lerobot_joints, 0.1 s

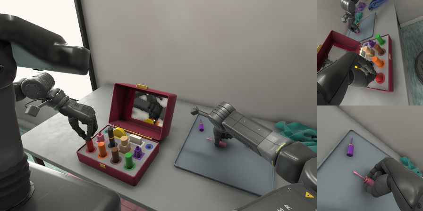R joints 109 52 -101 97 59 -65 67, 624 -286 21, 1 -1 -100, 97 -23 1, 9, tips 15 29 124, 15 64 125, 6 43 75, -10 40 66, -21 39 59. L joints 107 67 -78 131 103 -63 -2, 389 152 111, 1 -1 -100, -40 92 -1, 0, tips 16 -41 124, 24 -49 125, 5 -48 124, -10 -43 56, -22 -42 51. Torso joints 144. Base. Camera -7 -254 559, 80 29 -53, 34 -94 0
{"right_j1.pos": 109.2, "right_j2.pos": 52.1, "right_j3.pos": -101.2, "right_j4.pos": 96.8, "right_j5.pos": 58.8, "right_j6.pos": -65.4, "right_j7.pos": 66.7, "right_grip.pos": 10, "right_thumb_x.pos": 15.2, "right_thumb_y.pos": 29.3, "right_thumb_z.pos": 124.2, "right_index_x.pos": 15.3, "right_index_y.pos": 64.0, "right_index_z.pos": 125.4, "right_middle_x.pos": 6.3, "right_middle_y.pos": 43.4, "right_middle_z.pos": 74.6, "right_ring_x.pos": -9.8, "right_ring_y.pos": 40.4, "right_ring_z.pos": 65.8, "right_little_x.pos": -21.4, "right_little_y.pos": 38.9, "right_little_z.pos": 59.5, "left_j1.pos": 106.7, "left_j2.pos": 67.0, "left_j3.pos": -77.6, "left_j4.pos": 130.8, "left_j5.pos": 102.5, "left_j6.pos": -63.4, "left_j7.pos": -1.6, "left_grip.pos": 0, "left_thumb_x.pos": 15.5, "left_thumb_y.pos": -41.5, "left_thumb_z.pos": 123.7, "left_index_x.pos": 23.9, "left_index_y.pos": -49.4, "left_index_z.pos": 125.0, "left_middle_x.pos": 5.5, "left_middle_y.pos": -47.9, "left_middle_z.pos": 124.3, "left_ring_x.pos": -10.0, "left_ring_y.pos": -42.6, "left_ring_z.pos": 55.9, "left_little_x.pos": -22.1, "left_little_y.pos": -41.5, "left_little_z.pos": 51.3, "t1.pos": 144.2, "forward.pos": 0.0, "left.pos": 0.0, "turn_left.pos": 0.0}

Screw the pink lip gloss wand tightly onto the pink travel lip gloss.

{"right_j1.pos": 109.4, "right_j2.pos": 52.1, "right_j3.pos": -101.1, "right_j4.pos": 96.7, "right_j5.pos": 59.0, "right_j6.pos": -65.6, "right_j7.pos": 66.6, "right_grip.pos": 4, "right_thumb_x.pos": 15.2, "right_thumb_y.pos": 32.7, "right_thumb_z.pos": 124.2, "right_index_x.pos": 15.8, "right_index_y.pos": 59.2, "right_index_z.pos": 125.4, "right_middle_x.pos": 6.2, "right_middle_y.pos": 42.9, "right_middle_z.pos": 74.4, "right_ring_x.pos": -9.9, "right_ring_y.pos": 40.4, "right_ring_z.pos": 65.5, "right_little_x.pos": -21.1, "right_little_y.pos": 38.9, "right_little_z.pos": 59.3, "left_j1.pos": 106.0, "left_j2.pos": 67.1, "left_j3.pos": -78.1, "left_j4.pos": 131.2, "left_j5.pos": 101.6, "left_j6.pos": -63.0, "left_j7.pos": -1.7, "left_grip.pos": 0, "left_thumb_x.pos": 16.4, "left_thumb_y.pos": -52.2, "left_thumb_z.pos": 119.9, "left_index_x.pos": 22.5, "left_index_y.pos": -45.0, "left_index_z.pos": 123.2, "left_middle_x.pos": 5.3, "left_middle_y.pos": -44.8, "left_middle_z.pos": 122.7, "left_ring_x.pos": -10.1, "left_ring_y.pos": -42.7, "left_ring_z.pos": 55.5, "left_little_x.pos": -21.7, "left_little_y.pos": -41.6, "left_little_z.pos": 51.4, "t1.pos": 142.8, "forward.pos": 0.0, "left.pos": 0.0, "turn_left.pos": 0.0}
